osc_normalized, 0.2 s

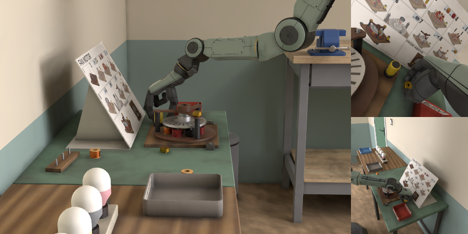R 648 -259 21, 0 0 -100, 100 -9 0, 22, tips 19 35 148, 31 76 150, 7 77 150, -14 52 68. Base. Camera 529 1663 511, 4 -97 -25, -100 -4 -1

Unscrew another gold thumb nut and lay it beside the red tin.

[0.000, 0.000, 0.000, 0.000, 0.000, 0.000, 0.36, 0.003, -0.040, 0.001, 0.000, 0.051, -0.003, 0.000, 0.046, 0.000, 0.000, -0.010, 0.031, 0.000, 0.000, 0.000]
